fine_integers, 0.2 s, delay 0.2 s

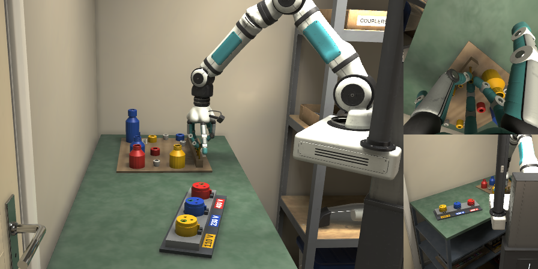R 583 62 95, 0 0 -100, 91 41 0, 4, tips 0 -9 145, 103 -34 137, 7 8 146, -6 9 146, -103 -33 138. Base. Camera -265 1391 581, 51 -81 -27, -84 -55 4
58295,6240,9482,17044,26373,18,441,0,-890,14512,10305,-3359,13678,676,840,14572,-631,893,14611,-10293,-3334,13752,0,0,0

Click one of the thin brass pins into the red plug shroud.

55609,10423,16424,16827,26499,15,2996,0,2443,11478,9344,-3042,14303,-1304,-1786,11849,1407,-1857,11792,-9203,-3008,14390,-6,5,-1
